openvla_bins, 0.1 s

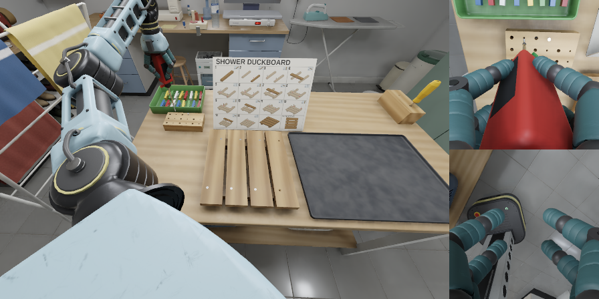R 462 295 278, 0 62 78, 56 65 -51, 36, tips 19 -26 131, 19 26 131, -19 26 131, -19 -26 131. L -236 -296 631, 1 63 78, 100 2 -3, 15, tips 22 15 128, 19 -16 130, -19 -15 129, -19 18 131. Base. Head 44 52. Camera 553, 0 -62 -78

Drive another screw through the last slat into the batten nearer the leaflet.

128 128 128 128 128 128 82 128 128 128 128 128 128 128 128 128 128 128 128 137 129 124 128 128 128 1 128 128 128 128 128 128 128 128 128 128 128 128 128 128 128 128 128
